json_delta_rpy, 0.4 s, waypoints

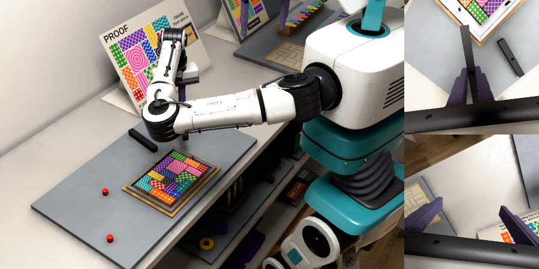R 498 -82 263, 1 1 -100, 26 97 1, 128. L 466 290 104, 1 0 -100, 35 94 0, 17. Base. Camera -518 945 992, 61 -47 -63, -61 -79 0

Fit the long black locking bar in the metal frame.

{"right": {"position": {"x": -0.1, "y": -0.1, "z": 0.2}, "rotation": {"roll": -0.1, "pitch": 0.0, "yaw": 0.0}}, "left": {"position": {"x": -53.4, "y": 86.4, "z": -0.1}, "rotation": {"roll": 0.3, "pitch": 0.3, "yaw": -27.0}, "grip": 0.06}}
